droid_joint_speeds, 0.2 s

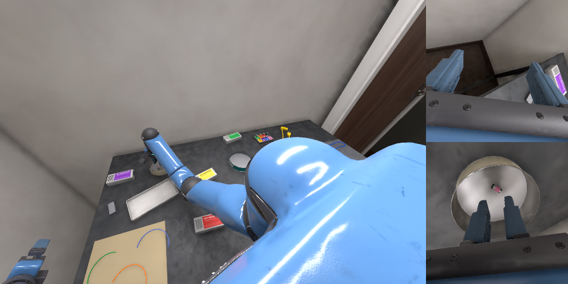R joints 2 42 73 0 -104 54, 696 -235 60, 19 -1 -98, 81 57 15, 24. L joints 6 0 135 0 -80 -146, 549 263 130, 81 8 -58, 40 -79 45, 94. Torso joints 560. Base. Head -46 41. Camera 88 -61 694, 52 -54 -66, -72 -69 0

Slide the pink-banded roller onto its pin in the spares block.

[-0.05, -0.15, 0.37, -0.10, 0.04, -1.10, 0.75, 0.00, 0.00, 0.00, 0.00, 0.00, 0.00, 0.00, 0.000, 0.000, 0.000, 0.00, 0.00, 0.00]
